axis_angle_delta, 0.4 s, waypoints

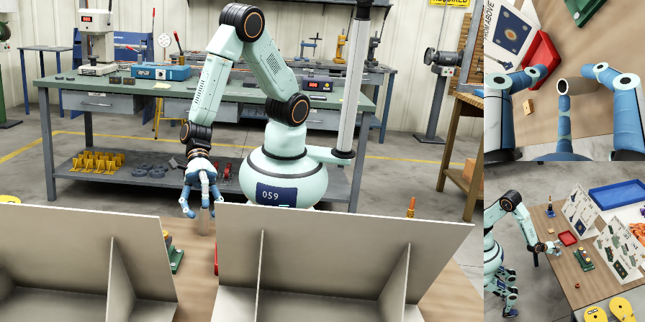R 483 -127 73, 73 37 -58, -52 -26 -82, 50, tips 0 -33 146, 28 16 147, -28 16 147. Base. Camera 1483 193 561, -93 -21 -32, -24 97 6

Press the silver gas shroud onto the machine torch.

position: 0.0 0.0 0.1; rotation: -0.02 -0.43 -0.90 0.1; gripper: 2.5; thumb: 0.0 1.2 0.0; index: -1.1 -0.6 0.0; middle: 1.1 -0.6 0.0
base: -0.1 0.0 0.0
